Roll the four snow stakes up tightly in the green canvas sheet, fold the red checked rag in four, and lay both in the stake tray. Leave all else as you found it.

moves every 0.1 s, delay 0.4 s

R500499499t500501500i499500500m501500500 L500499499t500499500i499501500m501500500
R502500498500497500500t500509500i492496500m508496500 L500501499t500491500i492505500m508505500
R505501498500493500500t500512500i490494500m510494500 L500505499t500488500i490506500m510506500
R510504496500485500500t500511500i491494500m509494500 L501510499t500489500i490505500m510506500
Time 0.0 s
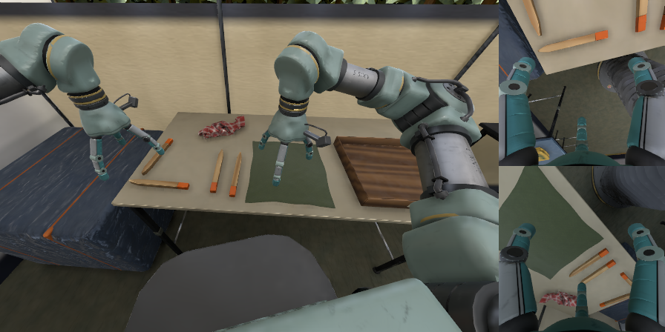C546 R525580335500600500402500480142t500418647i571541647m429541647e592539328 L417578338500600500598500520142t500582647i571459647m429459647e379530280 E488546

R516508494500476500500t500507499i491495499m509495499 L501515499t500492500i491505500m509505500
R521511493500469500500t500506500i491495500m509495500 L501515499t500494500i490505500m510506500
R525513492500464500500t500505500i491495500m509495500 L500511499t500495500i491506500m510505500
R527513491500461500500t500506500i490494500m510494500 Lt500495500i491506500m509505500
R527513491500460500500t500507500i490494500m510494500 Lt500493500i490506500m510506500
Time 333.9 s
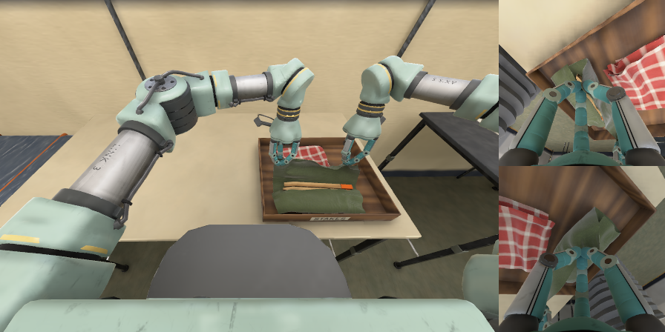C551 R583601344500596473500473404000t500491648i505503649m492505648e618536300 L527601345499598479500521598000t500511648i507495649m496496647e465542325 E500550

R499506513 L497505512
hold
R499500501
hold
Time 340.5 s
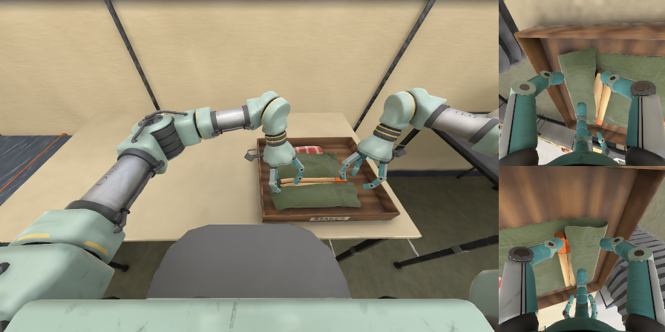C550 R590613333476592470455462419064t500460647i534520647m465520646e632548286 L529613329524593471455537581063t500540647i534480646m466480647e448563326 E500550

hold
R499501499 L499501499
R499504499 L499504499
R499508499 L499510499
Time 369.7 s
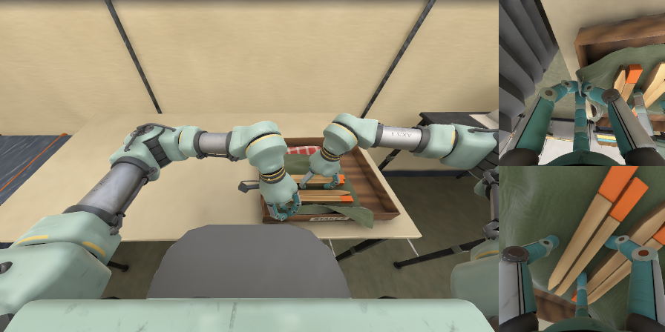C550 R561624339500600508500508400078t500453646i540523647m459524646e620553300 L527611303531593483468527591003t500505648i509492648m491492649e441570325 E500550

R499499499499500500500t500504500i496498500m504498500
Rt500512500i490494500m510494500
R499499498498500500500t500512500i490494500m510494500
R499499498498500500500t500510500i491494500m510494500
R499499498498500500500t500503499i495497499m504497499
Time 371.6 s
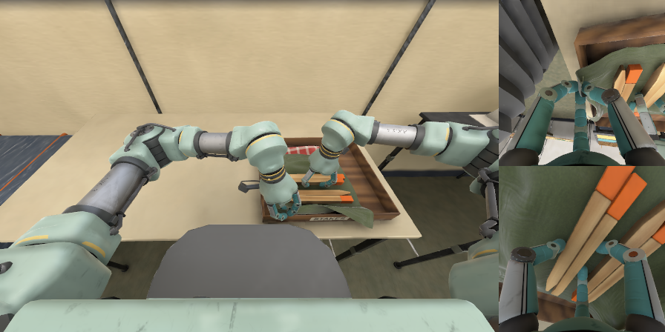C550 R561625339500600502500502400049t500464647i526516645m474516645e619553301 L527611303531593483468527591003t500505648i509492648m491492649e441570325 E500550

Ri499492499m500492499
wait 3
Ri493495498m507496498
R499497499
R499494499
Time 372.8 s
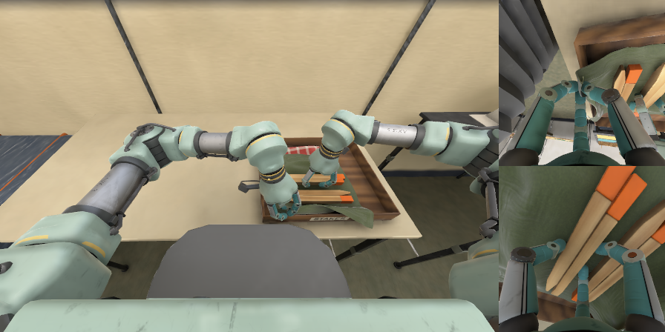C550 R561624339500600502500502400046t500464646i523517645m476517645e619553301 L527611303531593483468527591003t500505648i509492648m491492649e441570325 E500550

hold
hold
hold
hold
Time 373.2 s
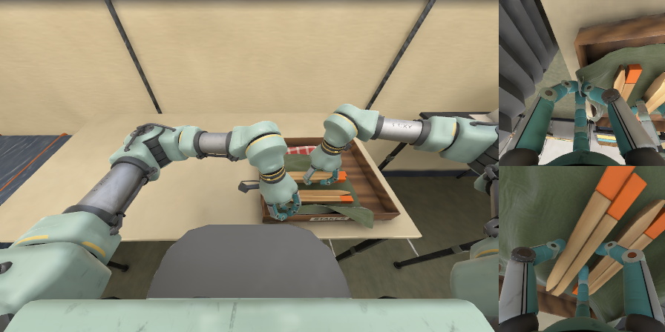C550 R561620339500600502500502400046t500464646i523517645m476517645e620550301 L527611303531593483468527591003t500505648i509492648m491492649e441570325 E500550

Rm503494498
hold
R499497497
R500497492
R500496484
R500496477
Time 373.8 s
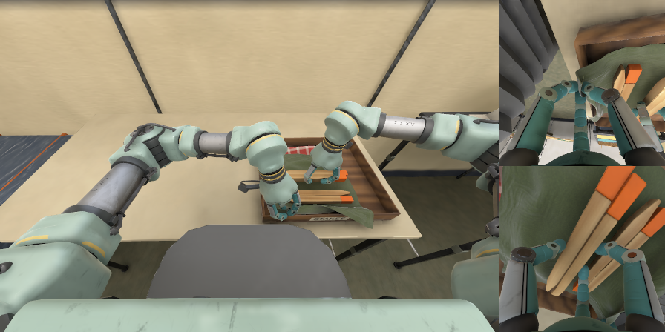C550 R561619339500600502500502400046t500464646i523517645m476517645e620550301 L527611303531593483468527591003t500505648i509492648m491492649e441570325 E500550

R500496471
R500497468
R500499467
R500500467
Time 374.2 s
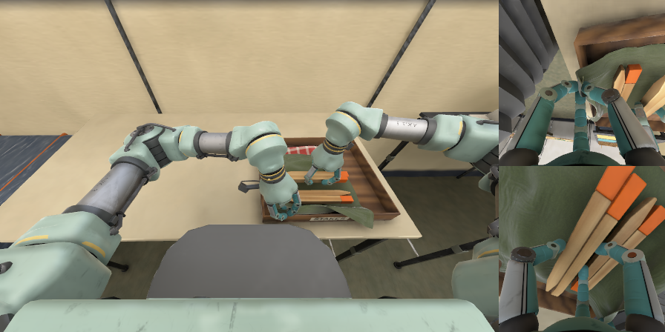C550 R561618337500600502500502400046t500464646i523517645m476517645e620550300 L527611303531593483468527591003t500505648i509492648m491492649e441570325 E500550

R500502471
R500504478
R499505485
R499504492
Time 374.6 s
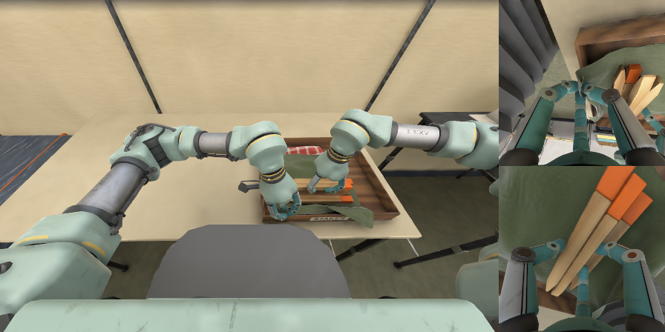C550 R561618328500600502500502400046t500464646i523517645m476517645e623550297 L527611303531593483468527591003t500505648i509492648m491492649e441570325 E500550

R499503496
hold
hold
hold
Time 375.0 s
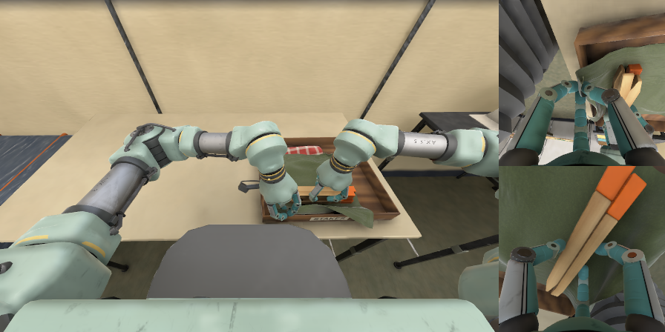C550 R561620321500600502500502400046t500464646i523517645m476517645e626552294 L527611303531593483468527591003t500505648i509492648m491492649e441570325 E500550

Rt500508498i498495498m502495499
Rt500503500i499498500m501498500
Rt500499500i501500500m499500500
Rt500498500i502501500m498501500
R499499499t500497500i503502500m497502500
Rt500496499i504502500m496502500
Rt500489500i515507501m486506501
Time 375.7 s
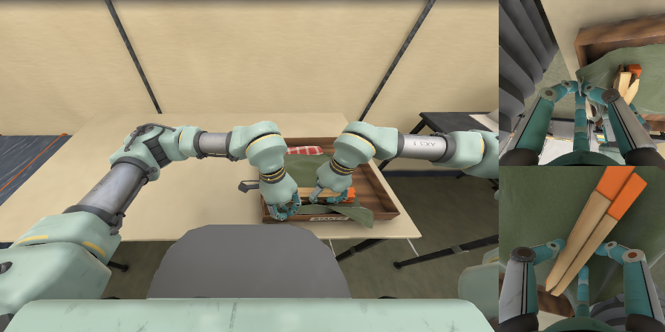C550 R561620321500600502500502400048t500462647i523517645m476517645e626552294 L527611303531593483468527591003t500505648i509492648m491492649e441570325 E500550

Rt500492500i515506501m486505501
Rm489504501
hold
Rm497501500
Ri502500500m498500500
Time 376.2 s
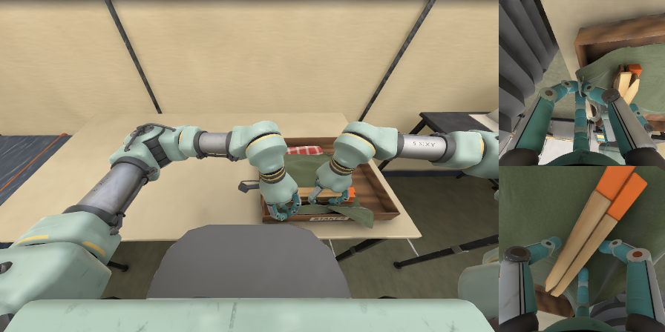C550 R561621321500600502500502400067t500454646i533522646m467521646e626552294 L527611303531593483468527591003t500505648i509492648m491492649e441570325 E500550

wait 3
R498499498499500500500
R497499498
hold
R497499498
R497500498499500500500
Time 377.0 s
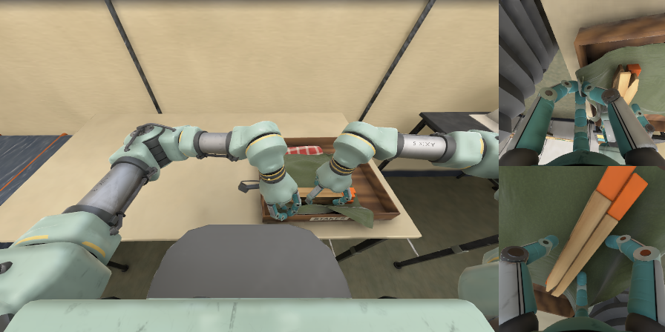C550 R561620321500600502500502400080t500452646i542524646m459524646e626552294 L527611303531593483468527591003t500505648i509492648m491492649e441570325 E500550

R497502498
R496506499
R496510499
R497512499
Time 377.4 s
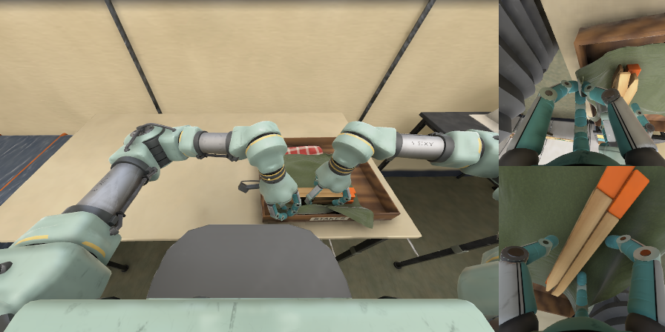C550 R561621321500600501500501400080t500452646i542524646m459524646e625552294 L527611303531593483468527591003t500505648i509492648m491492649e441570325 E500550

R497512499
R498508499
hold
hold
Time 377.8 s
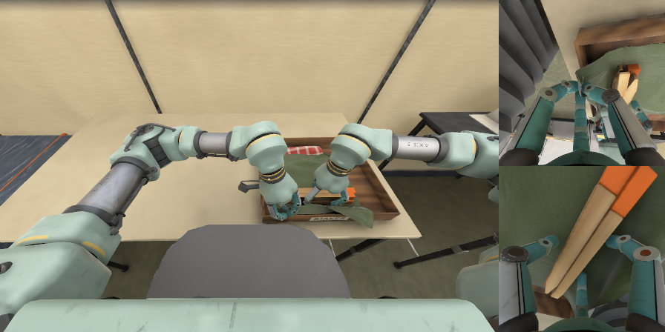C550 R560623321499600500500500400080t500452646i542524646m459524646e625554295 L527611303531593483468527591003t500505648i509492648m491492649e441570325 E500550

hold
hold
Rt500504500i496498500m504498500
Rt500512500i490494500m510494500
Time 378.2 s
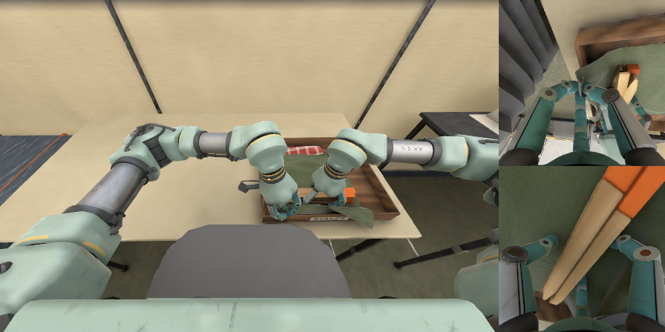C550 R560626321499600500500500400080t500452646i542524646m459524646e624555296 L527611303531593483468527591003t500505648i509492648m491492649e441570325 E500550

Rt500512500i490494500m510494500
Rt500501500i498499500m502499500
Rt500505499i494496499m506496499
Rt500509497i489493497m511493497
Rt500513497i486491496m514492496
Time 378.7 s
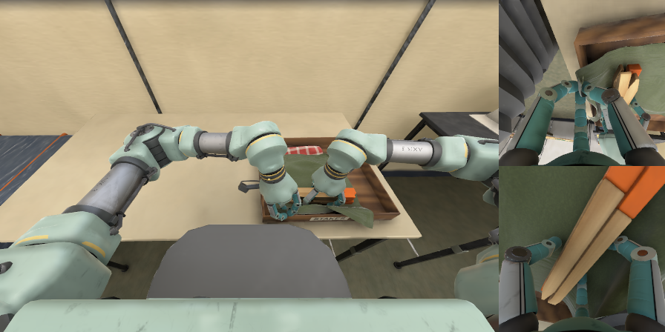C550 R559626321499600500500500400063t500461647i535521646m466520646e624555296 L527611303531593483468527591003t500505648i509492648m491492649e441570325 E500550

Rm510493497
Rt500514497i493491498m507492498
Ri496491498m504492498
Rt500513497m504491498
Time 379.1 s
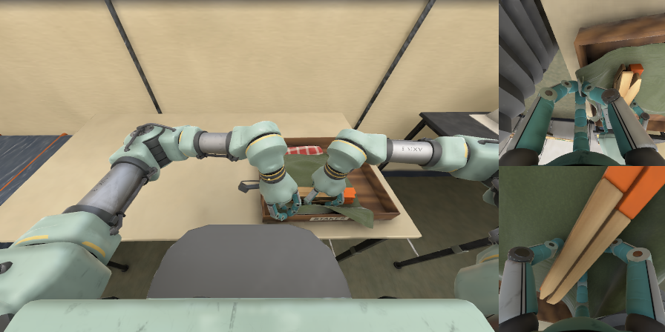C550 R560626321499600500500500400055t500461646i529519645m472518645e624555296 L527611303531593483468527591003t500505648i509492648m491492649e441570325 E500550

Ri496490498m503491498
Ri497490498m503490498
hold
Ri497490498m503490498
Rt500514497m502490498
Ri498490498
hold
Rm502490498
Ri499490498m501490498
hold
Ri499490499
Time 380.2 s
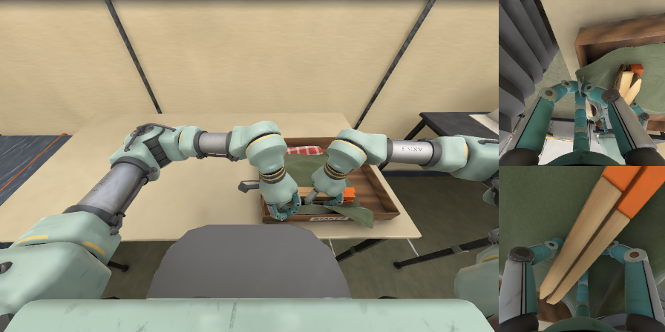C550 R559626321499600500500500400051t500461647i525517645m475517645e624555296 L527611303531593483468527591003t500505648i509492648m491492649e441570325 E500550

Rt500515496i500490499m501490499
Rm500490499
hold
hold
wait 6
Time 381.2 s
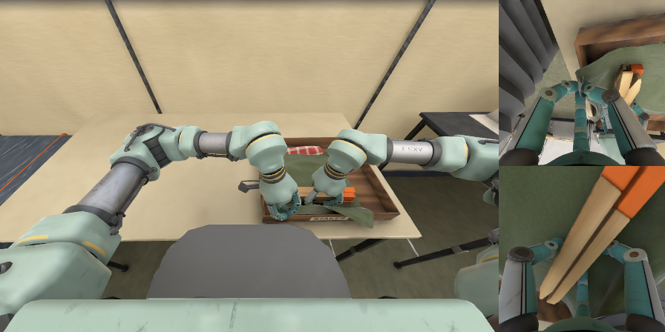C550 R560626321499600500500500400051t500461647i526517645m474517645e624555296 L527611303531593483468527591003t500505648i509492648m491492649e441570325 E500550

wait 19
R499499498
hold
R499499497i500490499
hold
R498499497
hold
hold
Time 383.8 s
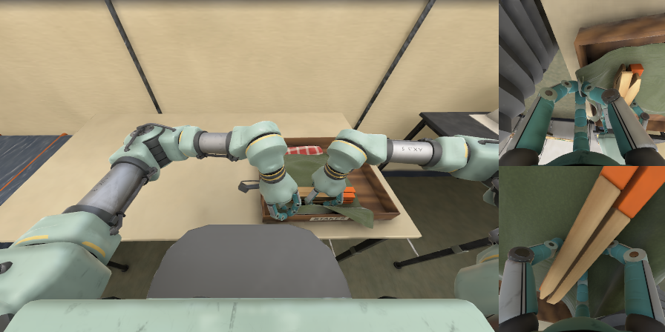C550 R559626320499600501500501400051t500460647i526517645m474517645e624555296 L527611303531593483468527591003t500505648i509492648m491492649e441570325 E500550

R499498498
hold
hold
hold
hold
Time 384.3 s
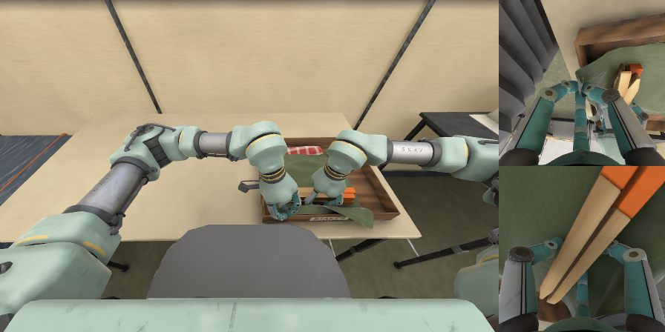C550 R559626320499600501500501400051t500460647i526517645m475516645e624555296 L527611303531593483468527591003t500505648i509492648m491492649e441570325 E500550

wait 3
R499497499
R499496499
R499495500
R499494502
R499495504
R499496507
R499497508
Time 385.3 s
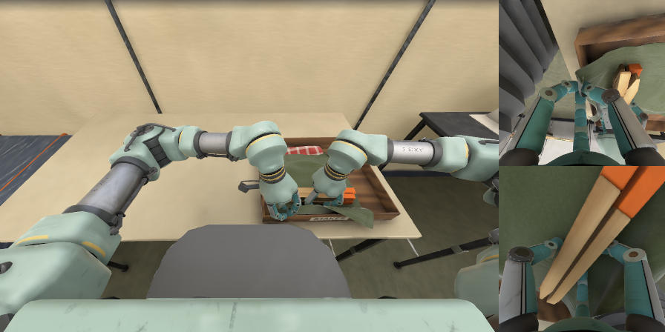C550 R559625320499600500500500400051t500460647i526517646m474516645e624555295 L527611303531593483468527591003t500505648i509492648m491492649e441570325 E500550

R499498509
R499499507
R499500505
R499501502
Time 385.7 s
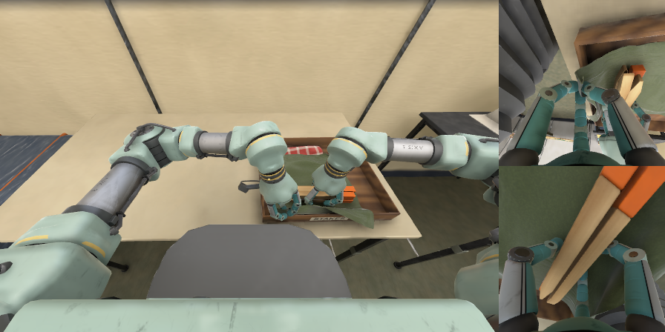C550 R559625322499600500500500400051t500460647i526517646m474516645e624554296 L527611303531593483468527591003t500505648i509492648m491492649e441570325 E500550

R499501500
R499501499
hold
hold
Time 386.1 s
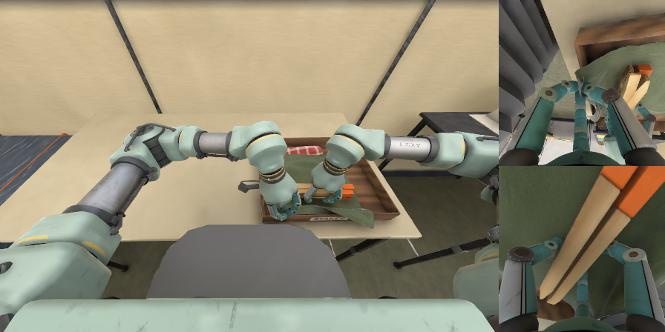C550 R559625324499600500500500400051t500460647i526517646m474516645e623555297 L527611303531593483468527591003t500505648i509492648m491492649e441570325 E500550

hold
hold
R499499499t500512497i500493499m500493499
Rt500504499i500498500m500498500
Rt500499500i501500500m499500500
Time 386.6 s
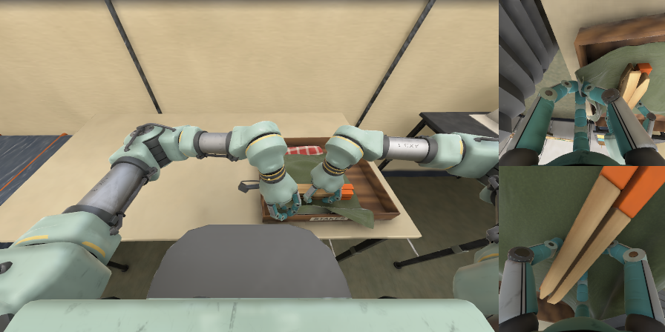C550 R559626324499600500500500400051t500460647i526517646m474516645e623555297 L527611303531593483468527591003t500505648i509492648m491492649e441570325 E500550

Rt500498500i502501500m498501500
Rt500497500i503501500m496501500
Rt500497500i504502500m495502500
Rt500492500i512506501m487506501
Rt500495500i512505501m489505501
Rt500499500
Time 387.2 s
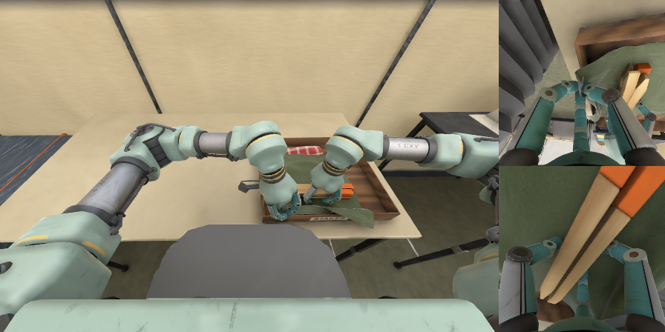C550 R559626324499600500500500400054t500458647i526518646m474518645e623555297 L527611303531593483468527591003t500505648i509492648m491492649e441570325 E500550

Rm496501500
hold
hold
hold
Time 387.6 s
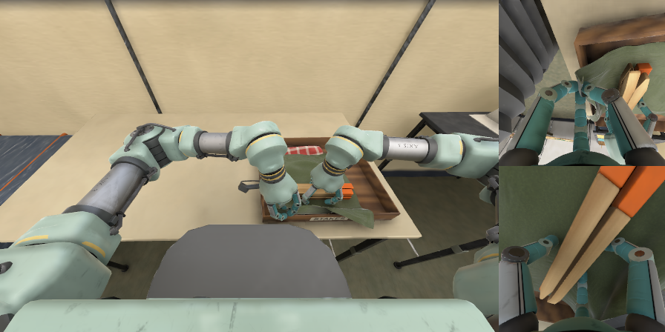C550 R559626324499600500500500400074t500451647i536522647m463522646e623555297 L527611303531593483468527591003t500505648i509492648m491492649e441570325 E500550

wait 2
R499499498
hold
R499497498
R499495498
R499488499
R499481499t500496500i504502500m496502500
R500473499t500490500i510506500m490506500
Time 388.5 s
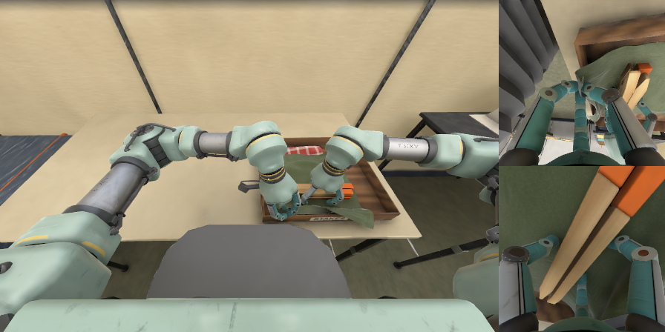C550 R559626324499600500500500400078t500452647i540523647m460523646e623555297 L527611303531593483468527591003t500505648i509492648m491492649e441570325 E500550

R502468498500499501500e504480496 Le500499500
R508463496501497504500
R516459493501494507500
R527460487502491511500
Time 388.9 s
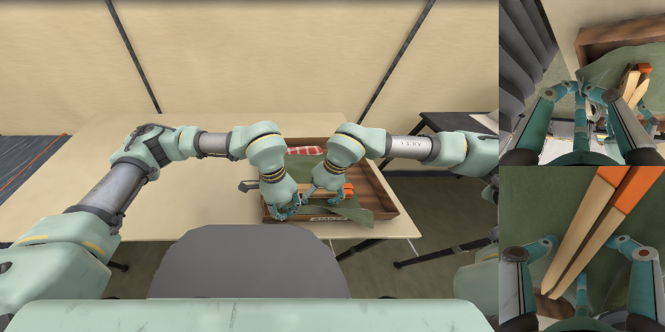C550 R559623323499600500500500400082t500450647i542524647m458524646e623554297 L527611303531593483468527591003t500505648i509492648m491492649e441570325 E500550

R535464480503488515500
R542474472504486518500
R546483466504485519500
R548491462504485520500
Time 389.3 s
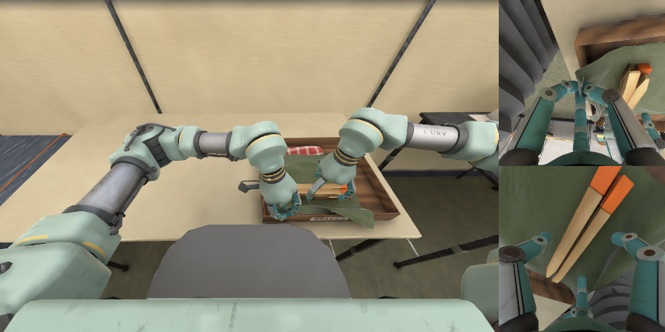C550 R562612322495600501503501400099t500443647i550529647m450529646e627548293 L527611303531593483468527591003t500505648i509492648m491492649e441570325 E500550

R549495460504485520500
R547499461504485520500
R542503464504486518500
R532512472503489514500
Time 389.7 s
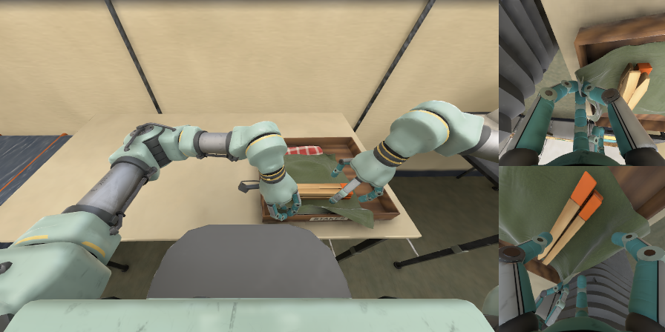C550 R575605314475597502518507402099t500443647i550529647m450529646e642548265 L527611303531594483468527591003t500505648i509492648m491492649e441570325 E500550

R521520481502492509500
R511523489
R504520495
R500513497
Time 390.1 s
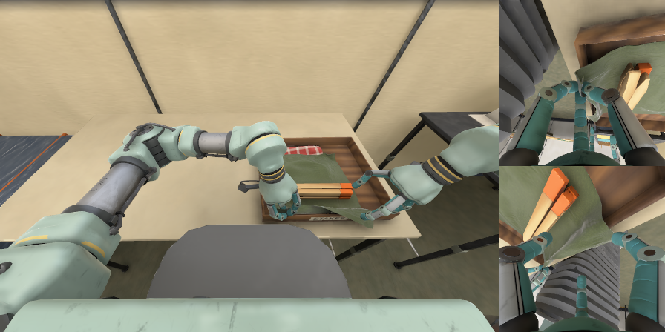C550 R588605303457590501530515406099t500443647i550529647m450529646e647550241 L527611303531593483468527591003t500505648i509492648m491492649e441570325 E500550

hold
hold
hold
R499499499
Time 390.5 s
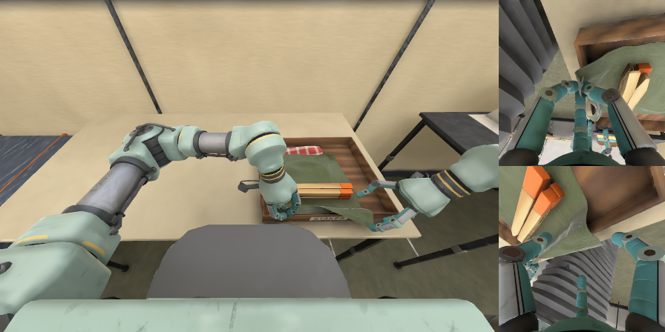C550 R591611301453588500533517407099t500443647i550529647m450529646e647551237 L527611303531593483468527591003t500505648i509492648m491492649e441570325 E500550

hold
R499499499
R498501499
R496504499
R492509499
R487511499
R481510499
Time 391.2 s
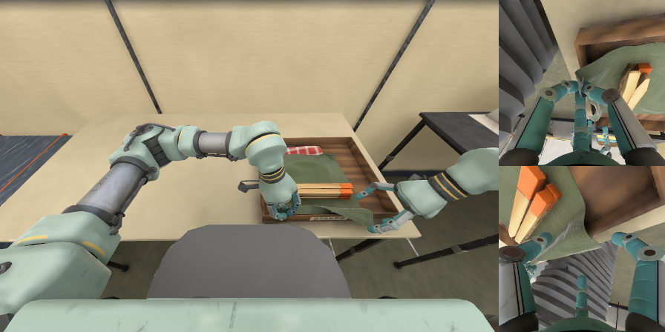C550 R591613301453588500533517407099t500443647i550529647m450529646e647551237 L527611303531593483468527591003t500505648i509492648m491492649e441570325 E500550

R475506499
R471502499
R469499499
R472494499
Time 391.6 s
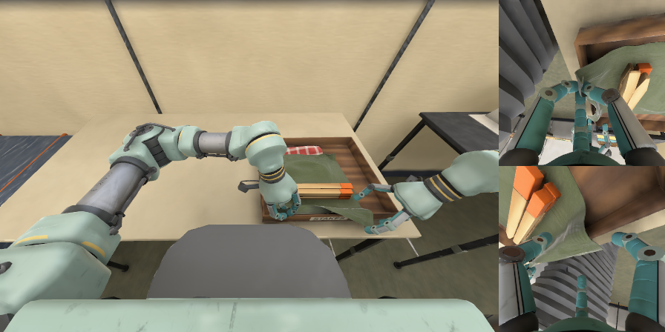C550 R588615301453588500533517407099t500443647i550529647m450529646e647551239 L527611303531593483468527591003t500505648i509492648m491492649e441570325 E500550

R477488499
R484481500 L499498499
R490476502 L500497499
R493474506 L500493501
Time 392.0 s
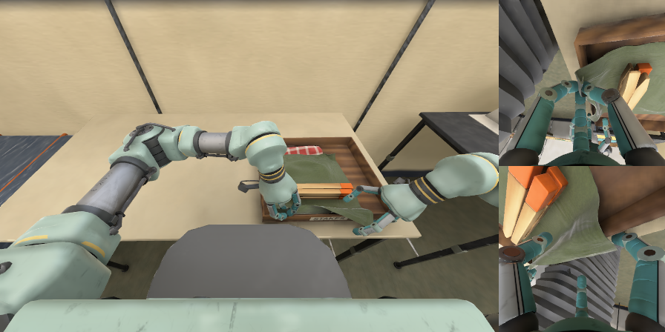C550 R581617301453588500533517407099t500443647i550529647m450529646e646552244 L527611303531593483468527591003t500505648i509492648m491492649e441570325 E500550

R495474512 L500490504
R495476519 L500487508
R495479525 L500485513
R496482529 L500484518
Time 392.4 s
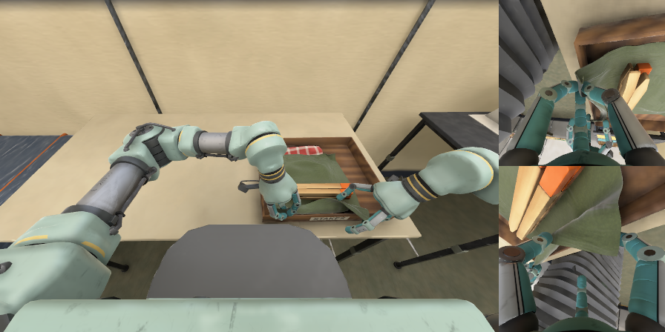C550 R576613301453588500533517407099t500443647i550529647m450529646e646551245 L527611303531593483468527591003t500505648i509492648m491492649e441570325 E500550

R496484532e494494530 L500483523e500489502
R497488533e493493530 L499486525e499487502
R498490533 L499489526
R499494533 L499493526
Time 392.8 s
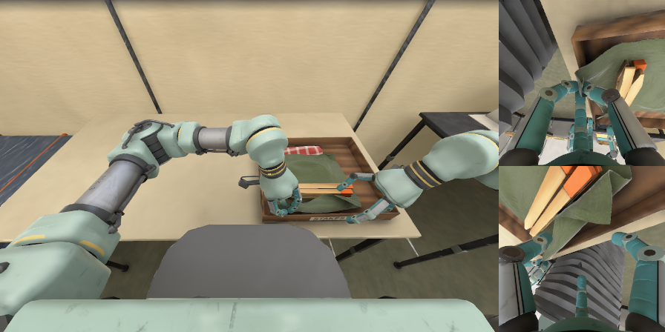C550 R575606305453588500533517407099t500443647i550529647m450529646e646551250 L527608305531593483468527591003t500505648i509492648m491492649e441567326 E500550

R499496533 L499497526
R499499533 L499501526501500500500
R499501532 L499504526
R499503532 L499506526
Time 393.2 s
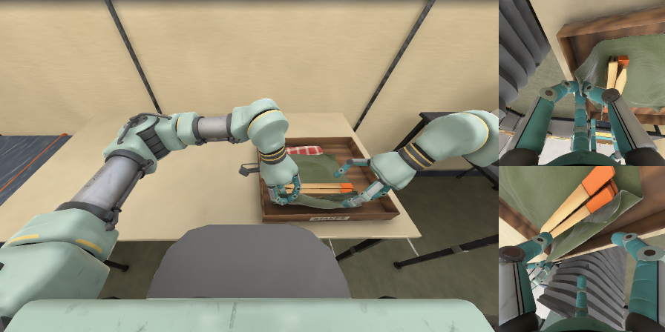C550 R574602316453588500533517407099t500443647i550529647m450529646e643548261 L528604313531594483468527591003t500505648i509492648m491492649e440563326 E500550

R499504532 L499508525
R499504533 L499511523
R499504533 L499512520
R500503532 L499513518
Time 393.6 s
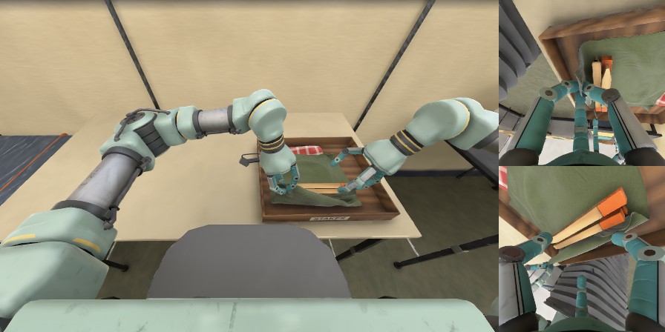C550 R574602326453588500533517407099t500443647i550529647m450529646e641548269 L528604321531594483468527591003t500505648i509492648m491492649e440561326 E500550

R500503531 L499513516
R500502525 L499511513
R500501519 L499509509
R499500511
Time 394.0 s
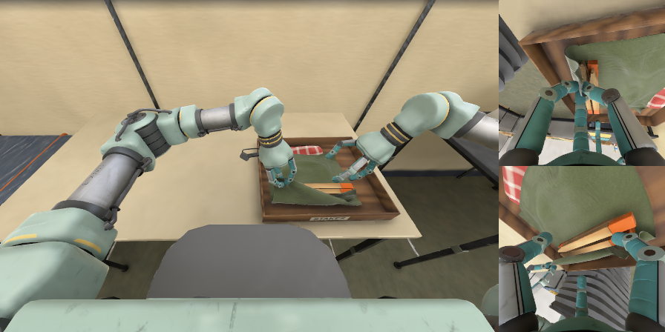C550 R574603335453588500533517407099t500443647i550529647m450529646e638548275 L528607327531594483468527591003t500505648i509492648m491492649e441562326 E500550

hold
hold
hold
hold
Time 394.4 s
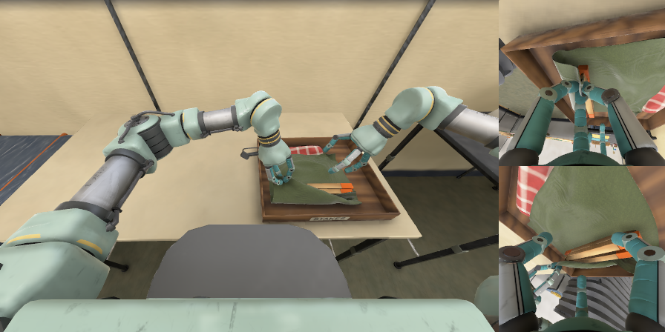C550 R575604343453588500533517407099t500443647i550529647m450529646e635549281 L528611332531594483468527591003t500505648i509492648m491492649e441564326 E500550

R501497496500502499500t500509500i493496500m508496500
R503495493499505496500t500513500i490494500m511494500
R506492488498509493500i490494500m511494500
R508490483497512489500t500508500i490494500m510494500
R510488478497515487500t500511500i490494500m510494500
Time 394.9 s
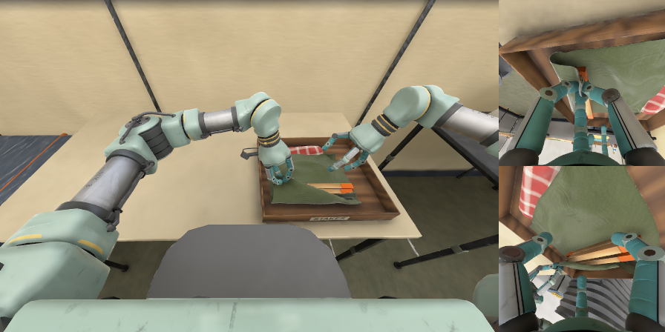C550 R575605345453588500533517407099t500443647i550529647m450529646e634549282 L528612333531594484468527591003t500505648i509492648m491492649e441564326 E500550

R511488476496517485500t500512500i490494500m510494500
R510490475496517485500t500513500i489494500m510494500
R508493477496516486500t500503499i496498499m503498499
R505497477496514488500t500507498i491495498m508495498
